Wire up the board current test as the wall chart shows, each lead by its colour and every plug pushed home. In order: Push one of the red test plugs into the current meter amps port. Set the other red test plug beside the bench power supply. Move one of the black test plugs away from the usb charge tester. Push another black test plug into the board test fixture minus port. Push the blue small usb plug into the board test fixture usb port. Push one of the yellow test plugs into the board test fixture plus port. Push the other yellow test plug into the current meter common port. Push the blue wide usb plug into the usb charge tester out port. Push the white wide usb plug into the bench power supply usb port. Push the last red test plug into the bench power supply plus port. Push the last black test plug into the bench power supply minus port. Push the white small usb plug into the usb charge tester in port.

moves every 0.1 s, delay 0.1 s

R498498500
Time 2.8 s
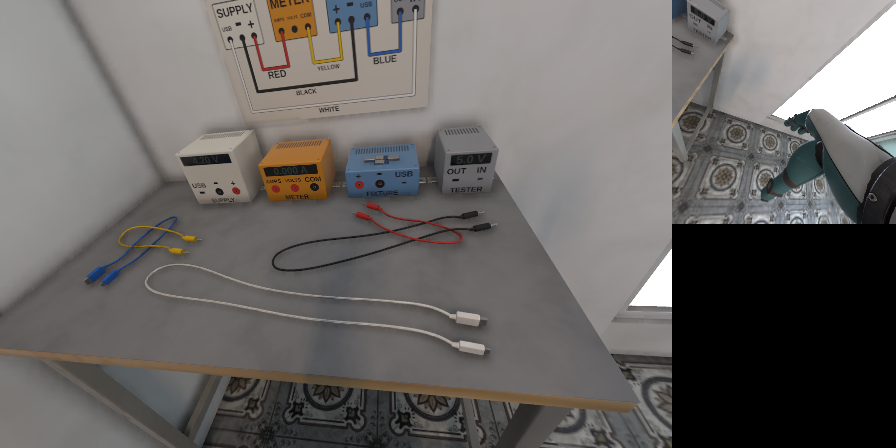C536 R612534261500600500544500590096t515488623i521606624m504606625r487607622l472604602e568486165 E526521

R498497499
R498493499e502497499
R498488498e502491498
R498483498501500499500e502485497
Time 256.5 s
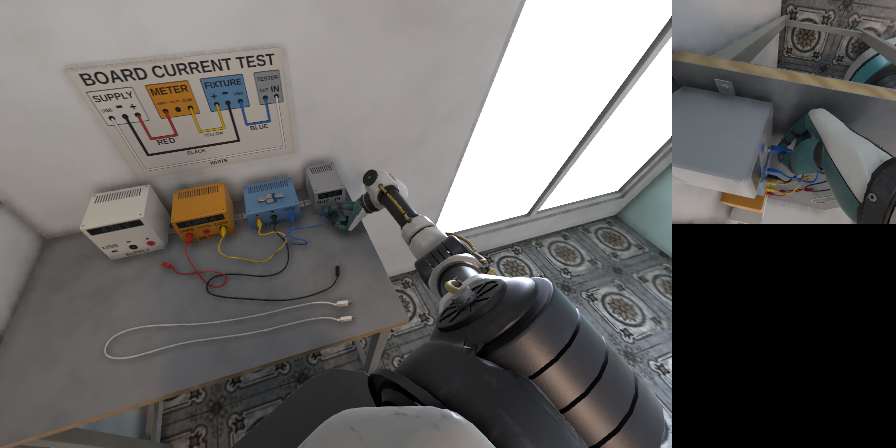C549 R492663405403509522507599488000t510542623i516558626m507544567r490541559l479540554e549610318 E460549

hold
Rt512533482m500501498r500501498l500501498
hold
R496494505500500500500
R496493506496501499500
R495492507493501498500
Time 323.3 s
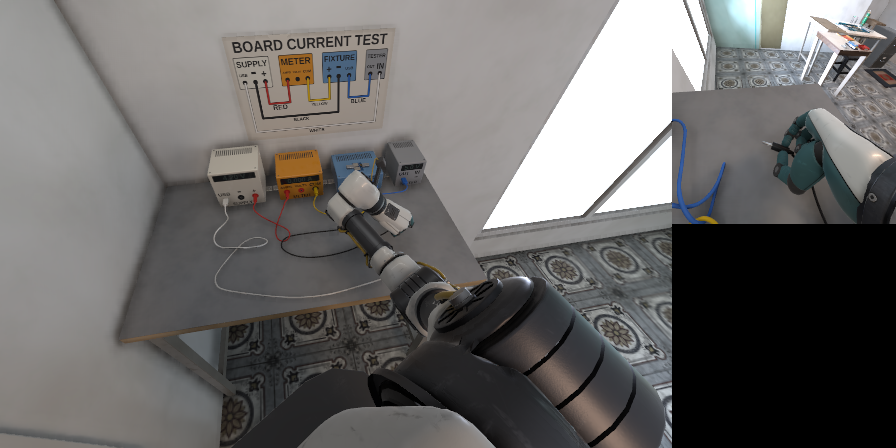C549 R541662391514591539590506456000t518535606i519556608m507544564r490541557l478541552e536621307 E460549

R448489499506490501500
R448489494503490502500
R449488489499490504500
R450488484495489505500
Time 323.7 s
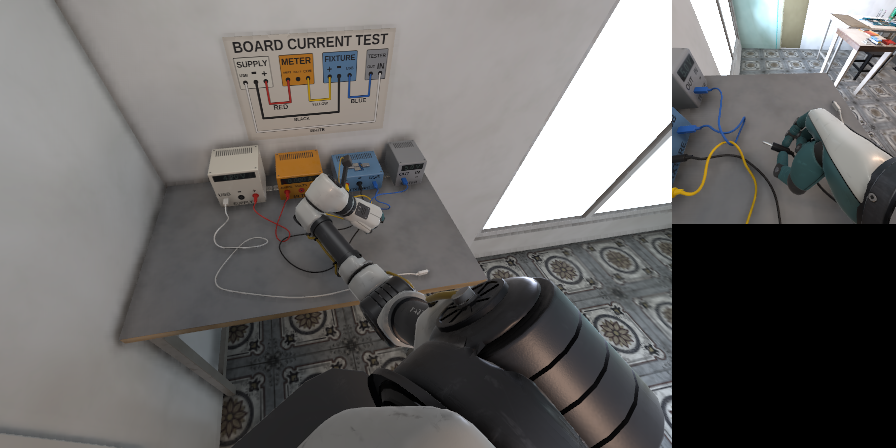C549 R520658392507588548595509469001t518534606i519556608m507545563r490543556l478541551e522623304 E460549

R454487481492490505500
R458487480489491505500
R464489482490492505500
R472492487493494504500
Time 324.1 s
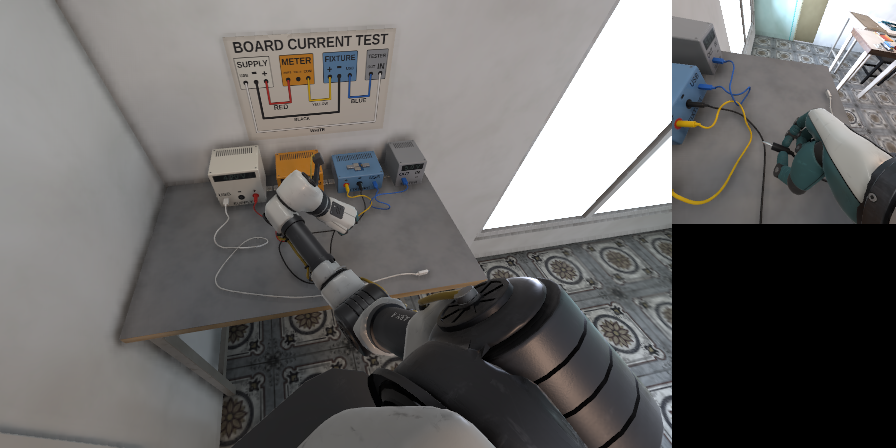C549 R500654385494592538597514482001t518534606i519556608m507545563r490543556l478541551e511623301 E460549

R483495493497497502500
R492496497
hold
hold
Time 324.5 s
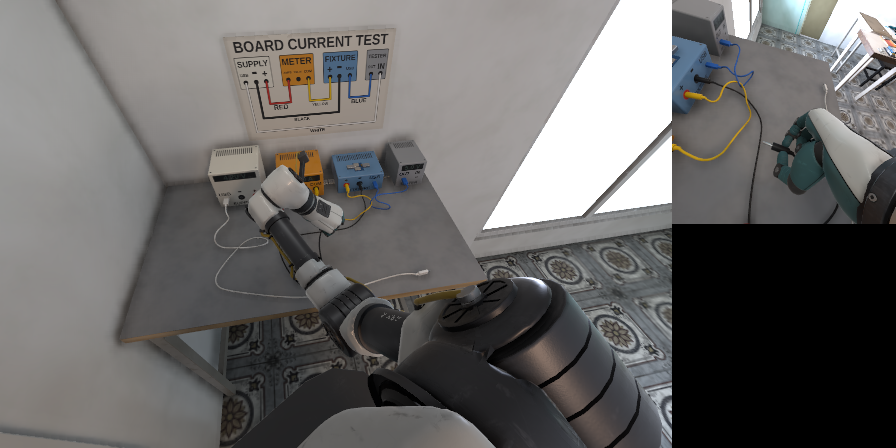C549 R492652382489594532598516486001t518534606i519556608m507545563r490543556l478541551e506622300 E460549

hold
hold
R501498498
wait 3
B502500502
B509501509
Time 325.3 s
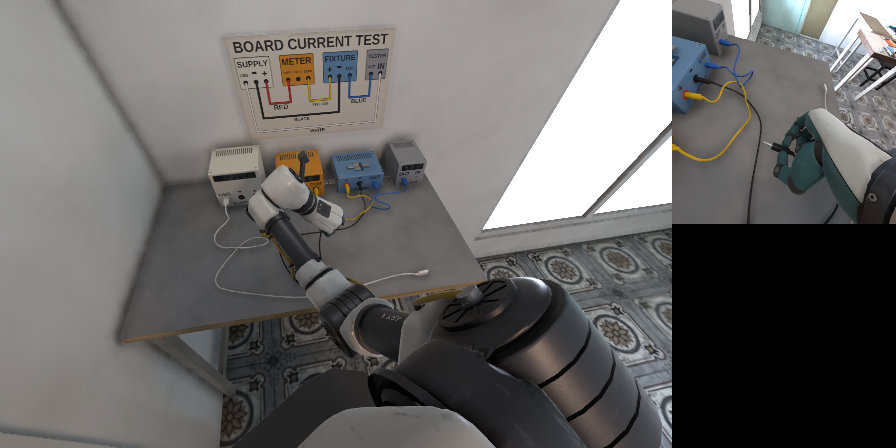C549 R492652382489594532598516486001t518534606i519556608m507545563r490543556l478541551e506622300 E460549

B519503518
B528505527
B535506535
B540507540
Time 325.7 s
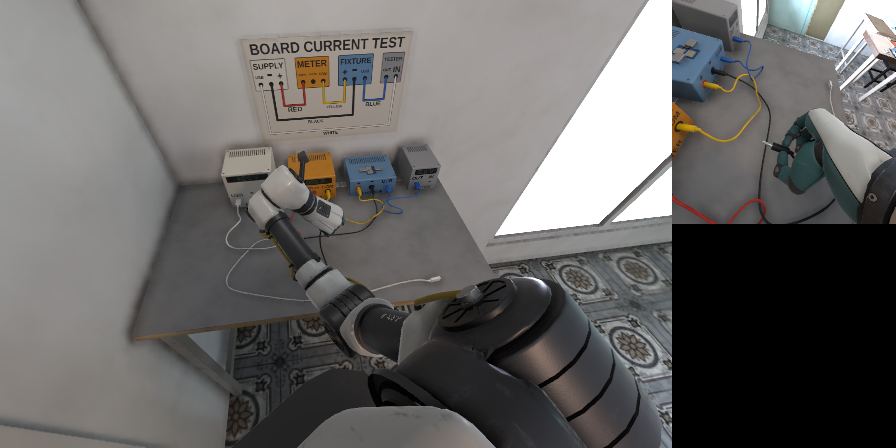C549 R491651382488594532598517486001t518534606i519556608m507545563r490543556l478541551e504622301 E460549

B543508542
Rt502504498 B542507541
B539506538
B533506533
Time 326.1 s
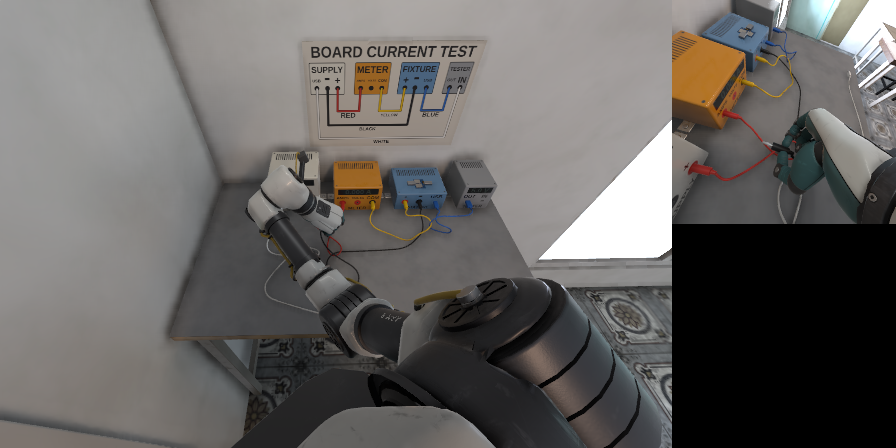C549 R492652381489594532598516486001t518534606i519556608m507545563r490543556l478541551e506622299 E460549

B525505525
B516503516
B507501507
hold
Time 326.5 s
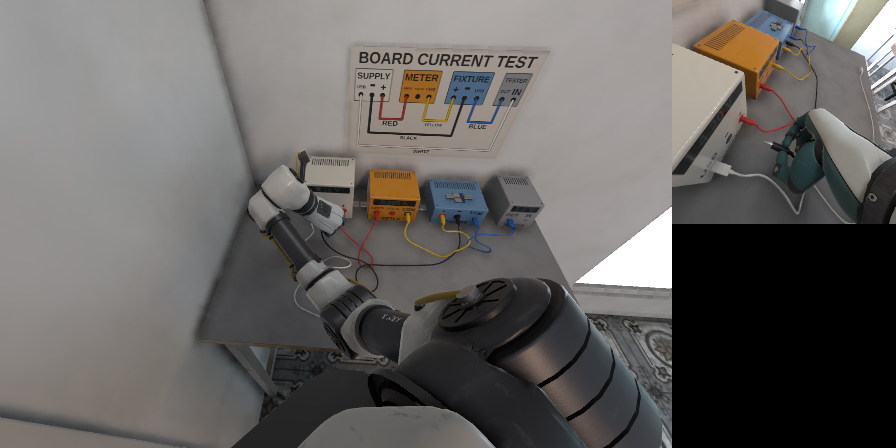C549 R493652381489594532598516486002t519534606i519556608m507545563r490543556l478541551e508622298 E460549

hold
hold
R497499500500499500500
R497499500
